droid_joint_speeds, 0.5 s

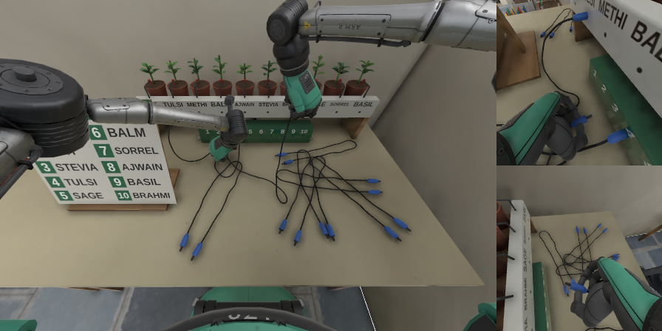R joints 116 25 -106 82 -86 100 10, 570 -133 215, 47 11 -88, -56 -73 -39, 2, tips 18 34 106, 18 57 108, 6 44 63, -10 42 56, -22 41 51. L joints 101 16 -119 81 -111 74 -4, 598 75 24, 44 -29 -85, 0 -95 32, 1, tips 19 -36 106, 19 -60 107, 7 -45 62, -10 -44 56, -23 -42 51. Torso joints 243. Base. Head 0 43. Camera 137 0 490, 64 0 -77, 0 -100 0

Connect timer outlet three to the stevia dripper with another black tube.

[0.00, 0.00, 0.00, 0.00, 0.00, 0.00, 0.00, 1.00, 0.000, 0.000, 0.000, 0.000, 0.000, 0.000, 0.000, 0.000, 0.000, 0.000, 0.000, 0.000, 0.000, 0.000, 0.000, -0.03, -0.07, 0.04, -0.22, 0.07, -0.02, -0.18, 1.00, 0.000, 0.000, 0.000, 0.000, 0.000, 0.000, 0.000, 0.000, 0.000, 0.000, 0.000, 0.000, 0.000, 0.000, 0.000, 0.000, 0.000, 0.000, 0.000, 0.00, 0.00]
